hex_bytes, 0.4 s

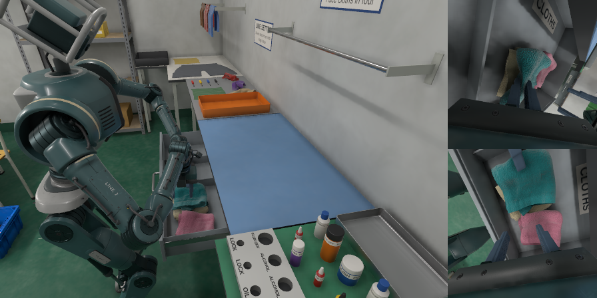R -160 659 753, -6 100 7, 99 5 13, 56. L -159 732 897, 24 68 -69, 23 -73 -64, 10. Base. Camera 1472, 0 52 86, 100 0 0

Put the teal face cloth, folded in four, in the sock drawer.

8D98098BA7A979471C7E67FE7F57F2800800800ED4800800800
